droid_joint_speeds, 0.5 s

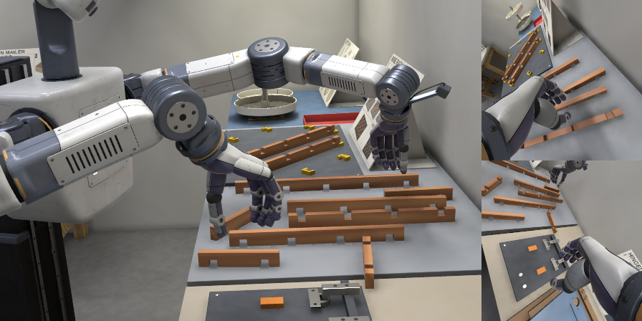R joints 100 69 -81 108 -71 70 164, 501 -260 224, 0 0 -100, 57 82 0, 50, tips 15 14 125, 21 79 126, 4 79 125, -12 80 122, -27 82 109. L joints 102 25 -114 51 84 -102 135, 681 344 124, 12 -5 -99, 37 -93 9, 27, tips 15 -26 124, 21 -68 125, 4 -68 125, -12 -68 122, -28 -70 109. Torso joints 650. Base. Camera 806 -1105 598, -32 90 -30, 95 31 -6

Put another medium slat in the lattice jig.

[0.00, 0.00, 0.00, 0.00, 0.00, 0.00, 0.00, 0.48, 0.000, 0.000, 0.000, 0.000, 0.000, 0.000, 0.000, 0.000, 0.000, 0.000, 0.000, 0.000, 0.000, 0.000, 0.000, 0.06, 0.10, 0.02, 0.46, -0.03, -0.05, 0.21, 0.72, 0.000, 0.000, 0.000, 0.000, 0.000, 0.000, 0.000, 0.000, 0.000, 0.000, 0.000, 0.000, 0.000, 0.000, 0.000, 0.000, 0.000, 0.000, 0.000]
